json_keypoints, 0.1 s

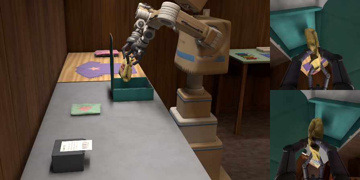R 425 -84 218, 38 42 -82, -91 0 -42, 2, tips 0 -19 145, 0 -1 144. L 423 39 218, 39 -42 -82, 90 -1 43, 1, tips 0 12 146, 0 -6 147. Base. Camera 639 1769 628, -13 -94 -32, -99 14 0
{"right": {"points": [378.9, -135.2, 316.4, 434.9, -84.5, 222.5, 415.3, -84.5, 213.4], "thumb": [0.0, -19.3, 144.7], "index": [0.0, -1.1, 143.7]}, "left": {"points": [376.7, 89.7, 316.6, 432.7, 39.2, 222.6, 413.6, 39.4, 213.6], "thumb": [0.0, 11.6, 146.0], "index": [0.0, -6.1, 147.2]}, "base": [0.0, 0.0, 0.000]}

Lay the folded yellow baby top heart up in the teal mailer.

{"right": {"points": [393.0, -136.6, 302.0, 450.2, -86.3, 208.8, 432.3, -86.3, 199.9], "thumb": [0.0, 6.5, 132.4], "index": [0.0, -32.9, 118.7]}, "left": {"points": [392.2, 87.8, 301.8, 449.0, 37.1, 208.5, 431.0, 37.2, 199.7], "thumb": [0.0, -3.0, 139.5], "index": [0.0, 15.3, 135.6]}}
